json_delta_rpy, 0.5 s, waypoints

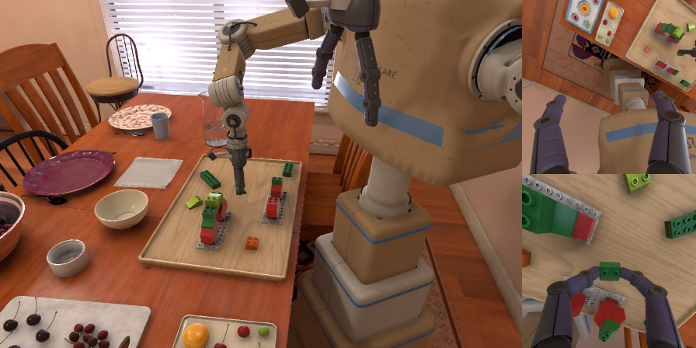R 323 -272 76, 1 0 -100, -14 -99 0, 25, tips 0 -20 145, 0 21 146. L 280 162 513, 0 0 -100, 0 -100 0, 126, tips 0 75 146, 0 -74 147. Base. Camera 551 576 695, -28 -79 -55, -94 34 -1

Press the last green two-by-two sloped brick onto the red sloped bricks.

{"right": {"position": {"x": -34.3, "y": 42.7, "z": 24.7}, "rotation": {"roll": 0.0, "pitch": 0.7, "yaw": -51.1}, "grip": 0.08, "thumb": {"thumb_x": 0.0, "thumb_y": 26.0, "thumb_z": -13.0}, "index": {"index_x": 0.0, "index_y": -38.9, "index_z": -21.1}}, "left": {"position": {"x": 0.2, "y": 0.9, "z": -0.2}, "rotation": {"roll": 0.0, "pitch": -0.1, "yaw": 0.0}}, "base": {"forward": -0.2, "left": -0.4, "turn_left": 0.0}}
